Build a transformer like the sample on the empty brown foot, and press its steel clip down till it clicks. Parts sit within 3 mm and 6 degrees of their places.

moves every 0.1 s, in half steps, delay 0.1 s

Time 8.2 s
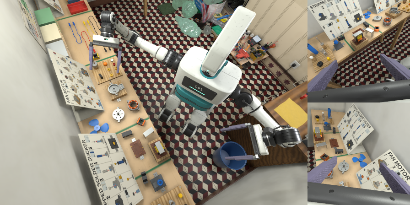C565 R443688378490561421401485501128e475711463 L598704286426567500503504600128e693718298

hold
R500496500 L500496500
R500486500e500486500 L500486500e500486500
R500472500e501472502 L500472500e500474500
R500460500e500460500 L500460500e500460500
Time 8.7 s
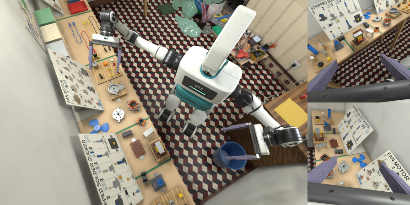C565 R443687378490561421401485501128e475710462 L598702286426567500503504600128e693716298

R500452500e498454497 L500452500e503448500
R500450500e497452495 L500450500e504446502
R500456500e499456498 L500456500e501454502
R500458500e501458502 L500458500e500458500
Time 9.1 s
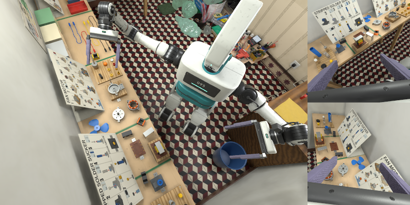C565 R443677378490561421401485501128e474700462 L598692286426567500503503600128e694705298

R500460500e500460500 L500458500e500458500
R500462500e500460500 L500460500e499460498
R500464500e500464500 L500466500e499466498
R500472500e500472500 L500472500e500472500
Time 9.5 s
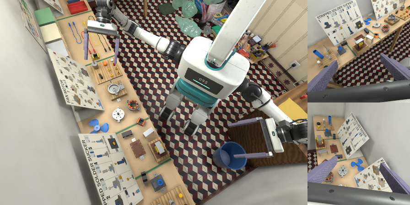C565 R443666378490561421401485501128e474691462 L598682286426567500503504600128e694696298

R500472500e500474500 L500472500e497474500
R500466500e500466500 L498466501e500466500
R500464500e501464502 L500464500e500464500
R500466500e500466500 L500466500e500466500
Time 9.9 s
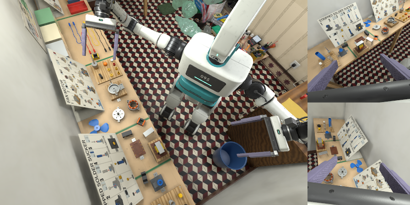C565 R443659378490561421401485501128e474684462 L598675286426567500503504600128e694689298

R500472500e501470502 L499472498e497474500
R500484500e505480504 L500482500e493488497
L500494500e493498497
hold
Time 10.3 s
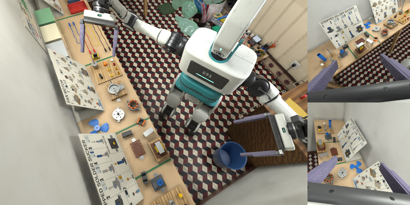C565 R443654378490561421401485501128e475677462 L598669286426567500503504600128e693684298

hold
hold
hold
R500498500 E494501
E473505
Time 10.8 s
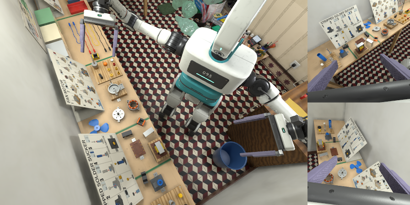C565 R443654378490561421401485501128e475677463 L598670286426567500503504600128e693684298

E442512
E408519
E382524
E367527
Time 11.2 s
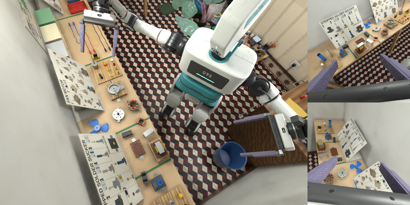C565 R443654378490561421401485501128e475677462 L598670286426567500503504600128e693684298

E365527
E378524
E404519
E440512
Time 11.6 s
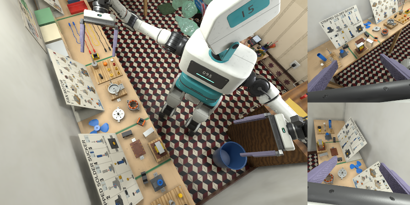C565 R443654378490561421401485501128e475677462 L598670286426567500503504600128e693684298

hold
hold
hold
hold
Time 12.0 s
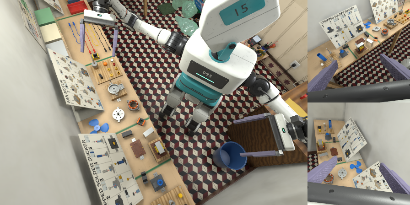C565 R443654378490561421401485501128e475677462 L598670286426567500503504600128e693684298

hold
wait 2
E514501
E542503
E575506
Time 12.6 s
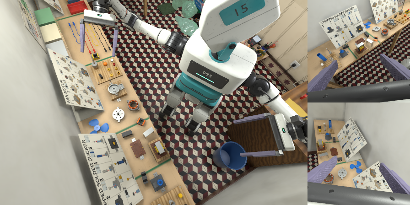C565 R443654378490561421401485501128e475677462 L598670286426567500503504600128e693684298

E601508
E610508
E599507
E569505
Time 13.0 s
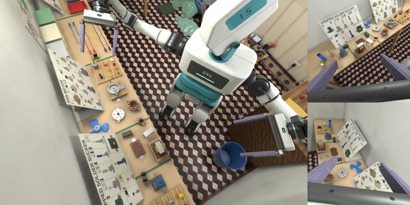C565 R443654378490561421401485501128e475677462 L598670286426567500503504600128e693684298

hold
hold
hold
hold
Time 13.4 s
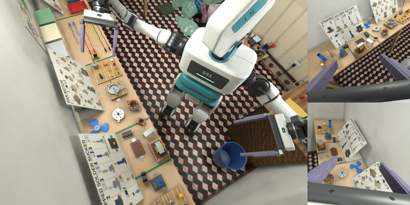C565 R443654378490561421401485501128e475677462 L598670286426567500503504600128e693684298

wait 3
B501500494
B504500480
R499500502 B508500463
L496500500 B510499449
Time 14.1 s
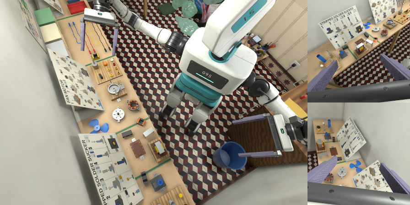C565 R443654382488561421401485504128e476677465 L595670286426567502505504600128e690684295

B512499441
B512500441
R499500502 B510500448
B507500461
